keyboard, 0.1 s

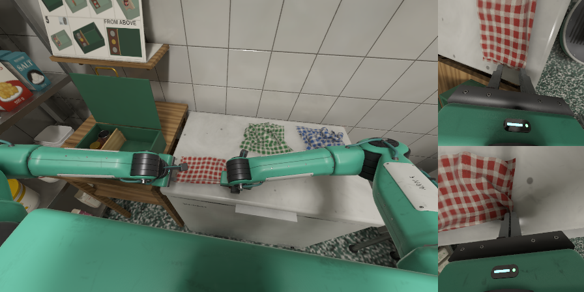R 66 631 288, 4 97 23, 99 0 -14, 2. L -183 597 327, 14 91 38, -14 40 -90, 36. Base. Head 9 52. Camera 653, 0 79 62, 100 0 0

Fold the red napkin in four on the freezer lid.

R> z2 L> d6 r2 w6 k1 q2
